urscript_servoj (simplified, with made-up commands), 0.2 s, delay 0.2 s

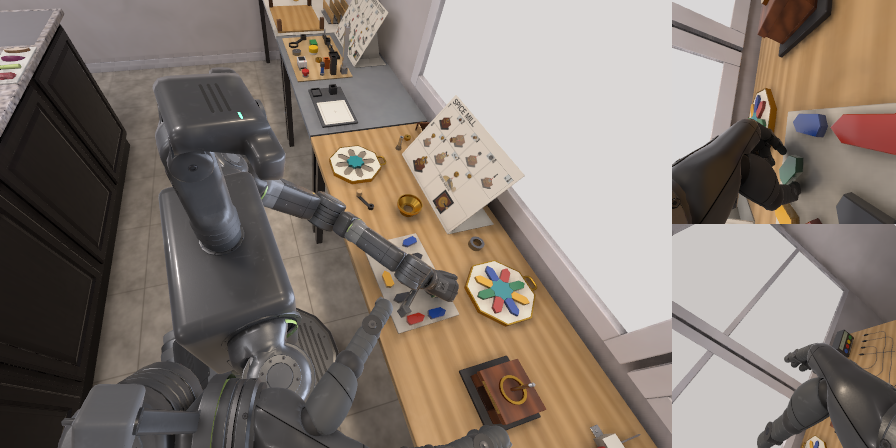R joints 82 131 21 143 110 -82 153, 141 -298 1436, 97 26 3, 26 -97 -2, 96, tips 15 -12 123, 21 106 124, 4 106 125, -13 107 122, -28 104 102. L joints 49 -1 -68 80 6 -73 15, 517 -99 843, 35 33 -87, -69 73 0, 27, tips 15 -18 124, 15 -76 126, 6 -44 74, -10 -40 66, -21 -39 60. Torso joints 320. Base. Camera 41 -303 1695, 27 51 -82, 92 -38 6
right: servoj([1.4275, 2.2899, 0.3721, 2.5035, 1.9242, -1.4274, 2.6620])
right: rq_move(0)
right: set_thumb([0.015, -0.012, 0.123])
right: set_index([0.021, 0.106, 0.124])
right: set_middle([0.004, 0.106, 0.125])
right: set_ring([-0.013, 0.107, 0.122])
right: set_little([-0.028, 0.104, 0.102])
left: servoj([0.8535, -0.0216, -1.1897, 1.3902, 0.1041, -1.2685, 0.2561])
left: rq_move(184)
left: set_thumb([0.015, -0.018, 0.124])
left: set_index([0.015, -0.076, 0.126])
left: set_middle([0.006, -0.044, 0.074])
left: set_ring([-0.010, -0.040, 0.066])
left: set_little([-0.021, -0.039, 0.060])
set_torso([0.320])
set_base([0.000, 0.000, 0.0000])

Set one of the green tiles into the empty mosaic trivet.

left: servoj([0.8554, -0.0171, -1.1891, 1.3999, 0.1099, -1.2702, 0.2484])
left: rq_move(228)
left: set_thumb([0.015, -0.030, 0.124])
left: set_index([0.015, -0.063, 0.125])
left: set_middle([0.006, -0.044, 0.075])
left: set_ring([-0.010, -0.041, 0.066])
left: set_little([-0.020, -0.039, 0.060])
